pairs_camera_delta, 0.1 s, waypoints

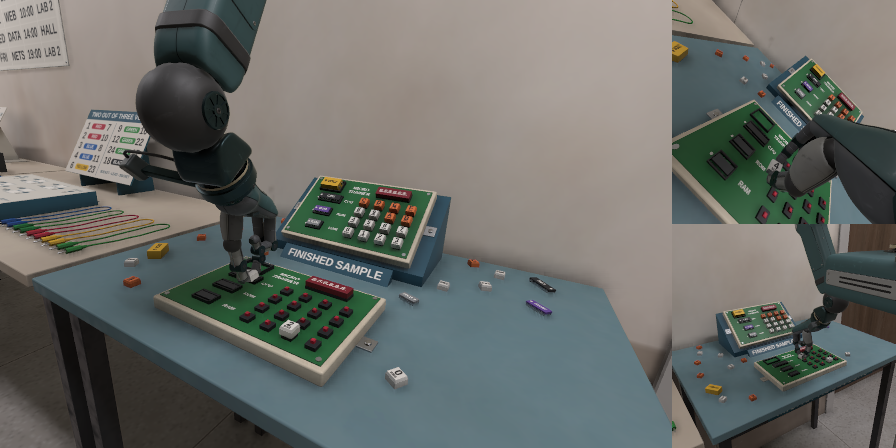R -120 63 465, -7 95 30, 39 -25 89, 7, tips 15 30 124, 16 59 125, 6 44 73. Base. Camera 272, 5 -96 -29

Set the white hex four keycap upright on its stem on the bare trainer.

position x=+20 y=+15 z=-18 rotation rx=-0.3 ry=+5.3 rz=+1.6 grip=-3 thumb thumb_x=+0 thumb_y=+1 thumb_z=+0 index index_x=+0 index_y=-2 index_z=-1 middle middle_x=+0 middle_y=+0 middle_z=+0 | base forward=+0 left=+0 turn_left=+0.1
